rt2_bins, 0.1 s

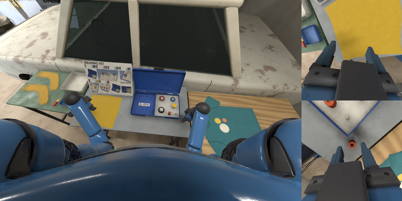R 373 -268 84, 13 13 -98, 74 -67 0, 46. L 434 444 178, 31 20 -93, -55 -76 -35, 78. Base. Head 0 60. Camera 97 0 828, 50 0 -87, 0 -100 0

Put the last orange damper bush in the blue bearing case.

0 128 127 127 127 129 135 131 128 128 128 128 128 128 43 128 128 128 128 128
